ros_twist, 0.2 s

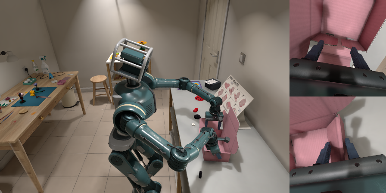R 551 -114 50, 42 16 -89, 8 -99 -14, 39. L 545 97 84, 1 0 -100, -100 -1 -1, 74. Base. Camera 277 -982 935, -16 86 -49, 99 15 -5

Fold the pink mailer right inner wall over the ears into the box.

right_twist: {linear: {x: 0.028, y: -0.002, z: -0.028}, angular: {x: -0.43, y: -0.61, z: -0.25}}
right_gripper: {position: 0.032}
left_twist: {linear: {x: 0.000, y: 0.000, z: 0.000}, angular: {x: 0.00, y: 0.00, z: 0.00}}
left_gripper: {position: 0.074}
cmd_vel: {linear: {x: 0.000, y: 0.000}, angular: {z: 0.00}}
